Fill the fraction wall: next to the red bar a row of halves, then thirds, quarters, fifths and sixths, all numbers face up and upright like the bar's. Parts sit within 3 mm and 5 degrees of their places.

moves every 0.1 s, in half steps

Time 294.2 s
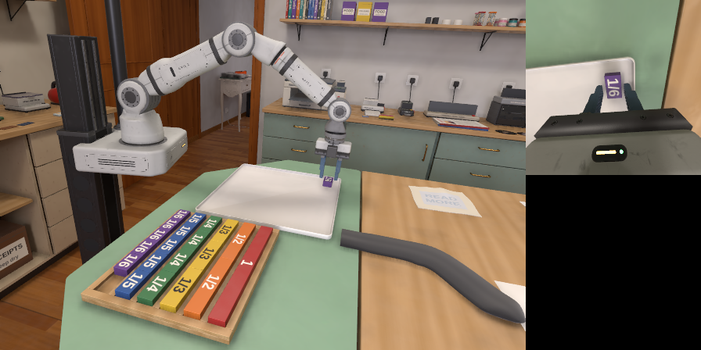C522 R563602503500600500595500469043e484497516

R500518500
R500510500
R500504500
hold
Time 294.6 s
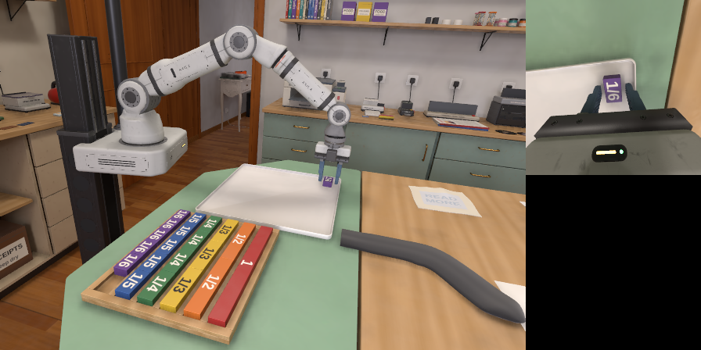C522 R563605503500600500595500469044e484499516

hold
R500500500500500500479
hold
hold
R498498501
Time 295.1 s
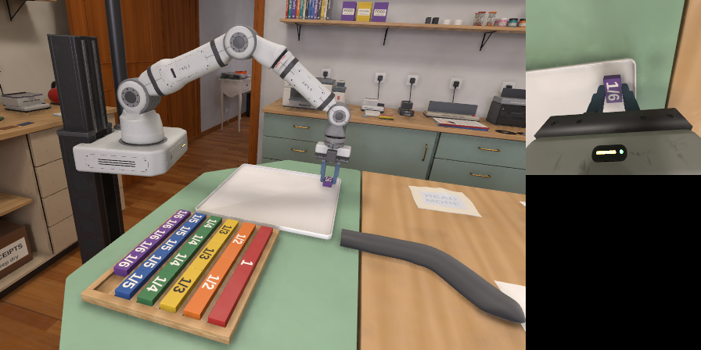C522 R563605503500600500595500469030e484499516

hold
hold
R500496500
R500474500500500500490
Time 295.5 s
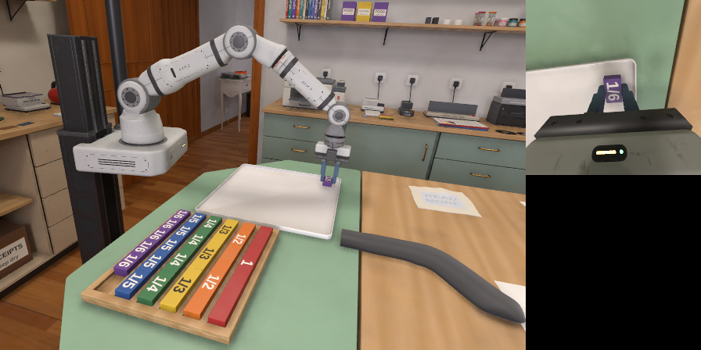C522 R563604503500600500595500469029e484498516

R497452497
R482452482
R465466463
R448478442
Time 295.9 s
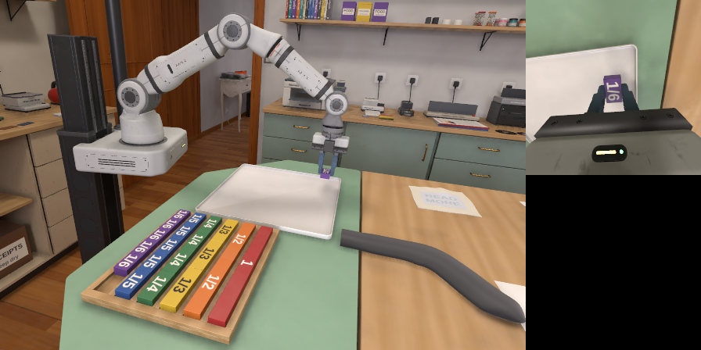C522 R558596498500600500595500469029e480492514

R435484427500498500500
R426490420
R425494419
R426498420
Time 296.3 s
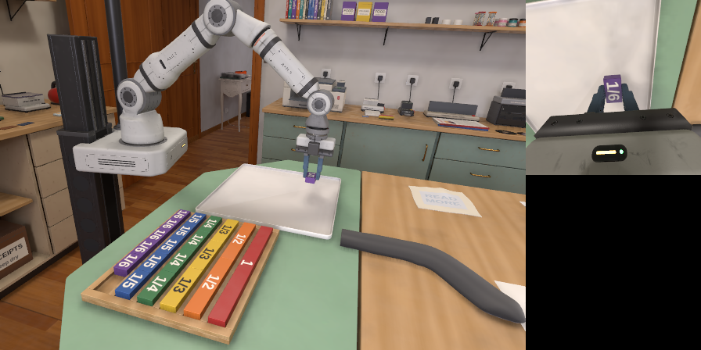C522 R544594483500600500595500469029e471483506

R426500420
R426500420
R426498420
R426498420
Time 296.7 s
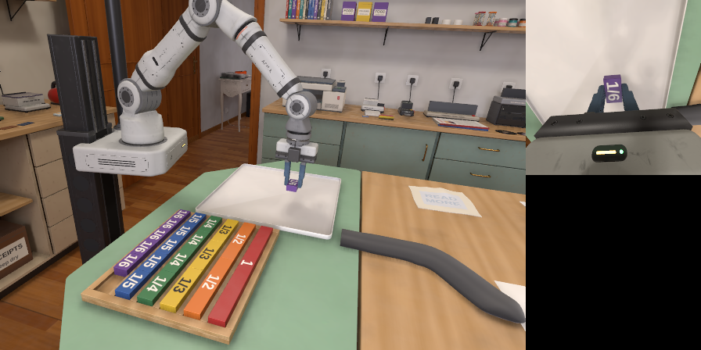C522 R529594466500600500595500469029e463478498

R426500420
R426500420500498500500
R426498420
R426498420
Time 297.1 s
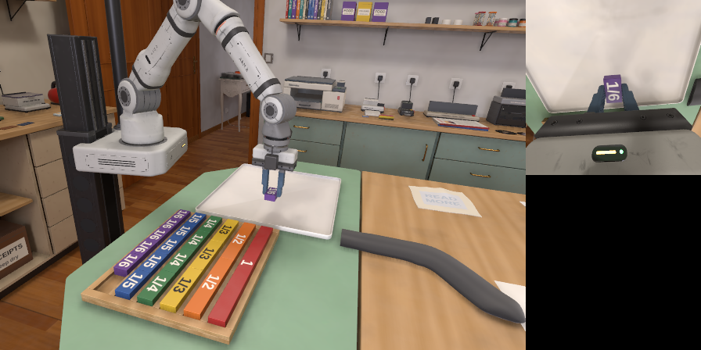C522 R511594446500600500595500470029e455475489

R428500420
R428500420
R426500420
R426500420
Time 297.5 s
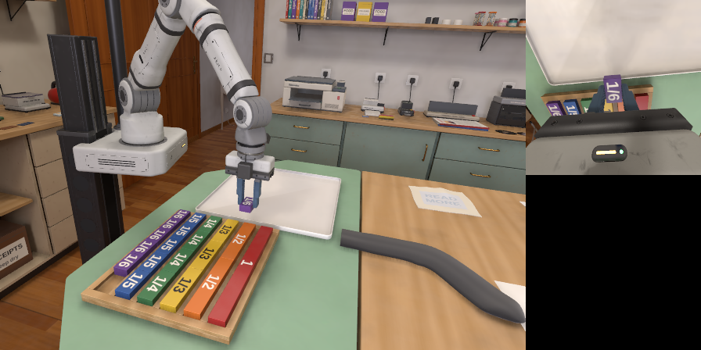C522 R495594429500600500595500470029e447474480

R426500420
R426500420
R428498420
R428500421500498500500
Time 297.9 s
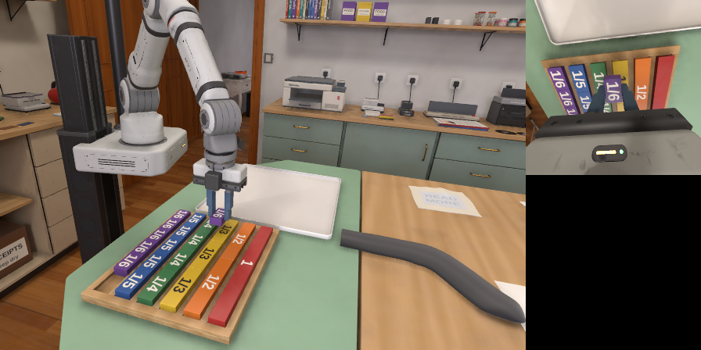C522 R481594414500600500595500470029e439476472

R427500422
R426500420
R427500418
R428500420
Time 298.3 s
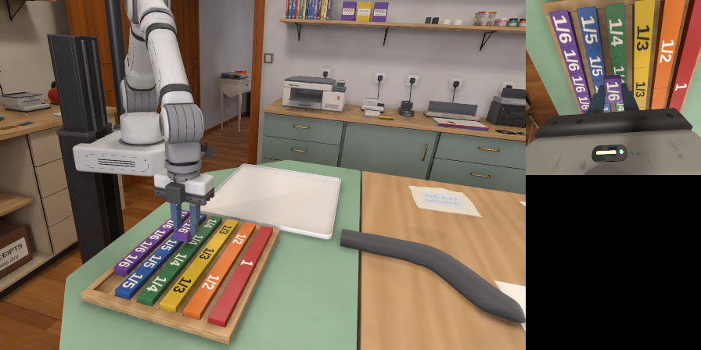C522 R463594394500600500596500471029e431480463

R426500420
R426500420
R426502420
R428502421
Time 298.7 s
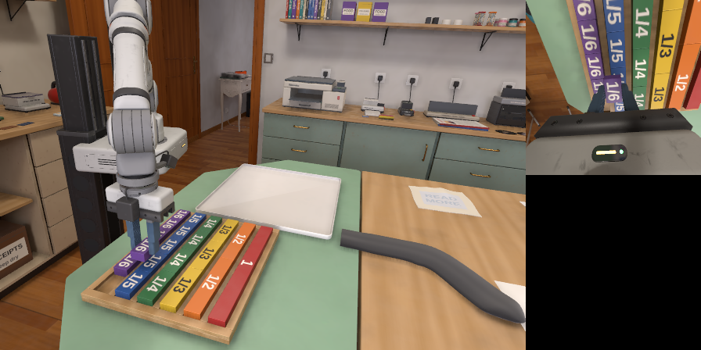C522 R447594377500600500596500471029e423487454

R433504426
R448508442
R463510459
R481510480
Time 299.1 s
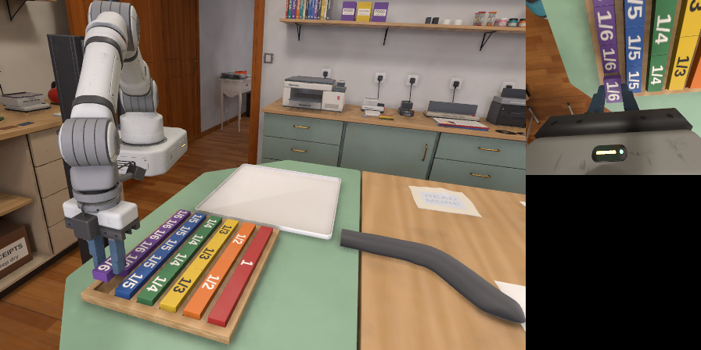C522 R437596366500600500596500471029e417495447

R493510494
R500508500
hold
hold
hold
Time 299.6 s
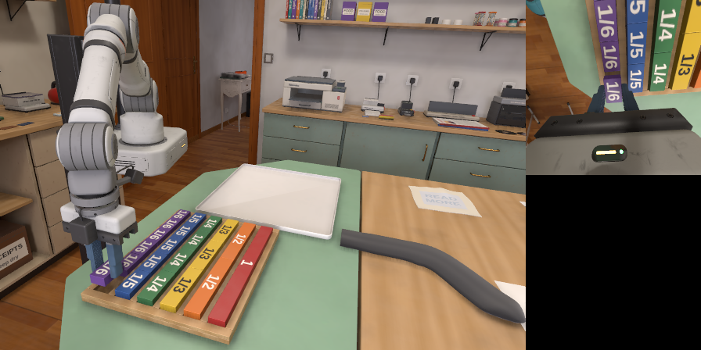C522 R437597366500600500596500471029e417496446

R502508504500498500500
R502518506
R502520506
R502514504
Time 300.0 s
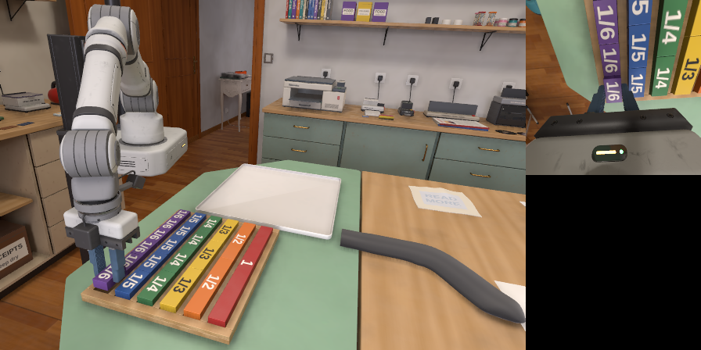C522 R437601366500600500596500472029e417497445

R501514502
R500516500
R500512500
hold
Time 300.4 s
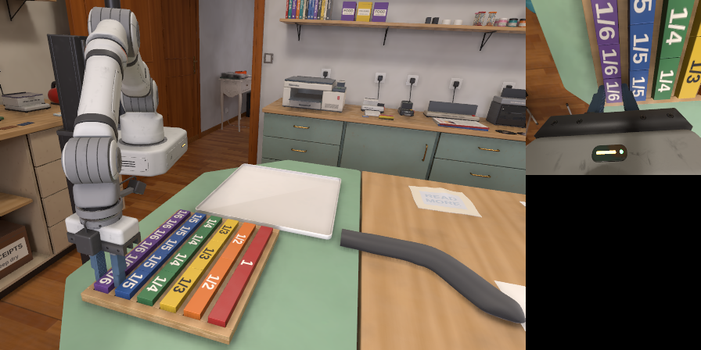C522 R437603367500600500596500472029e417498445

hold
R500500500500500500510
R500500500500500500505
hold
hold
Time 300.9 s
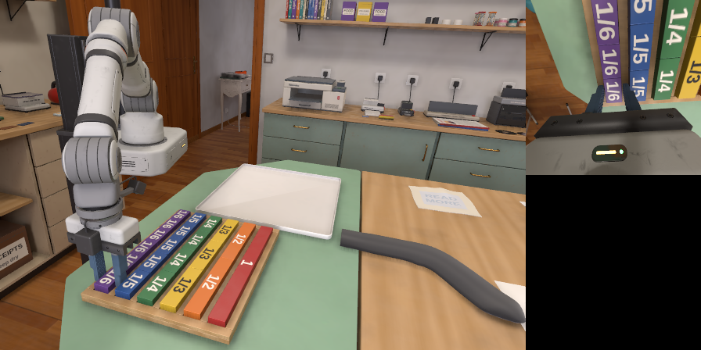C522 R437603367500600500596500472034e418498445

R500490500
R500472500
R500448500
R500430500
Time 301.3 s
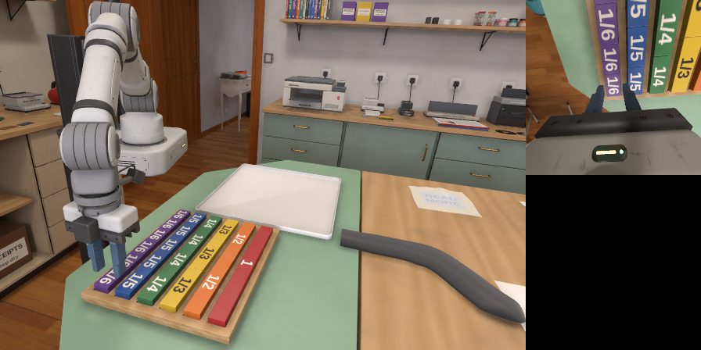C522 R437595367500600500596500472034e417495446

R500438500
R500468500
hold
hold
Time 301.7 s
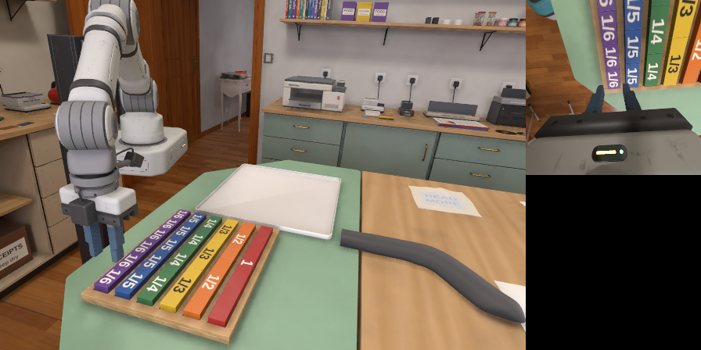C522 R437589367500600500596500472034e417491448

hold
R498470510500500500540
R495440519502500499540
R492420532500500500540
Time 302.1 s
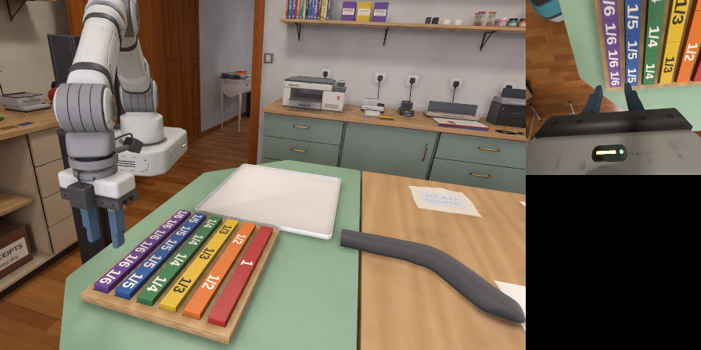C522 R436581369500600500596500472045e416487451

R491418536500500500540
R492422534500500500540
R494434528500500500540
R496462517502500499540
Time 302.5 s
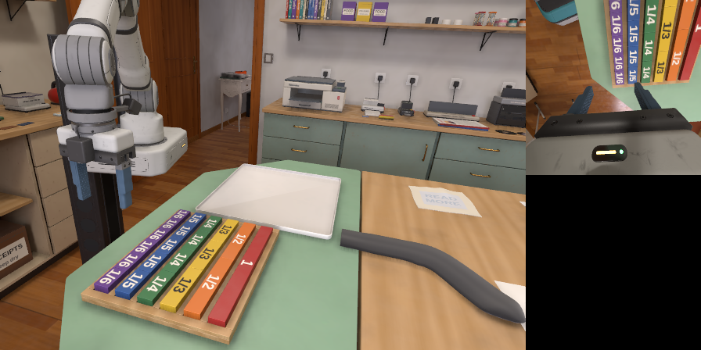C522 R435567376500600499596500472076e414476460

R498488505502500499534
hold
hold
hold
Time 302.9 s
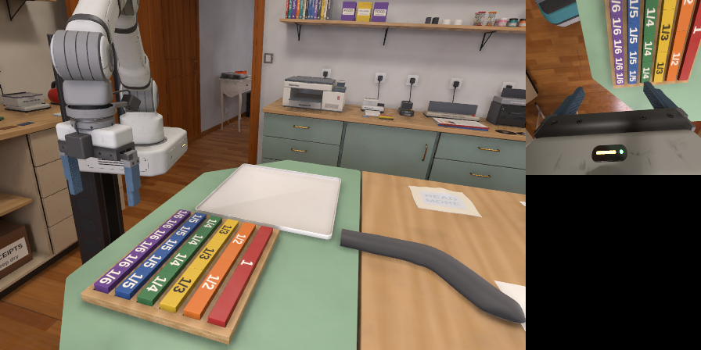C522 R435566376500600500596500472110e413475461

hold
hold
hold
hold
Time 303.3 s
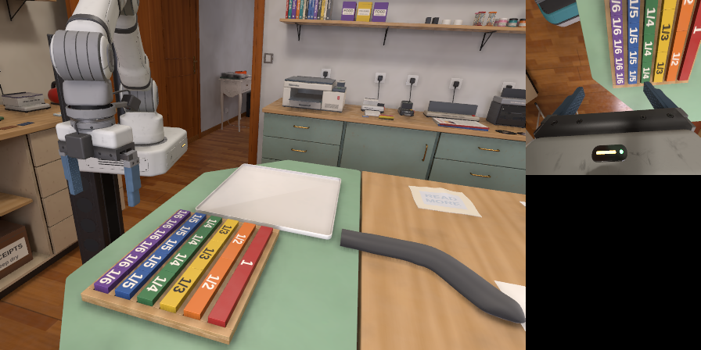C522 R435566376500600500596500472110e413475461

hold
hold
hold
hold
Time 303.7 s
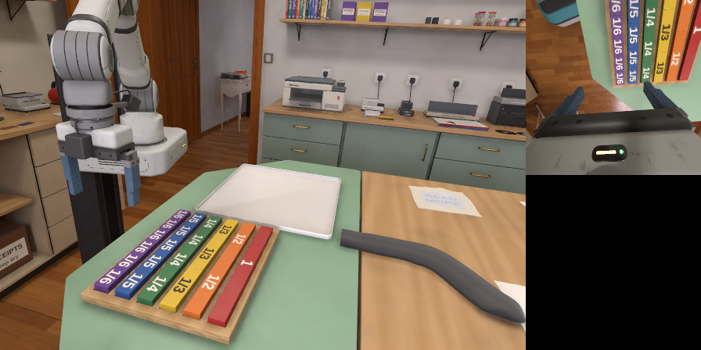C522 R435566376500600500596500472110e413475461

done
